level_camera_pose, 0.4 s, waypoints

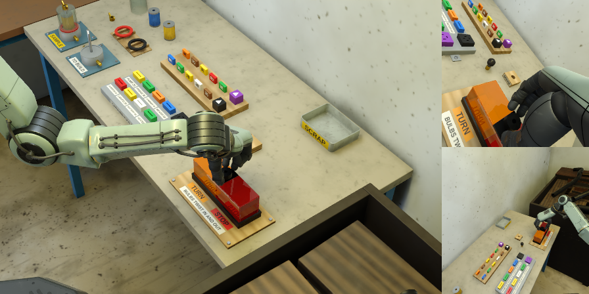R 7 1083 1022, 1 100 0, 42 0 91, 36, tips 19 29 148, 31 83 150, 8 83 150, -13 49 79. Base. Camera 1182, 0 70 71, 100 0 0
R502771505501600500542500591036t500500500i500500500m500500500r500500500 B500500500

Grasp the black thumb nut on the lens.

R502771505501600500484500599031t500503500i500497500m500496500
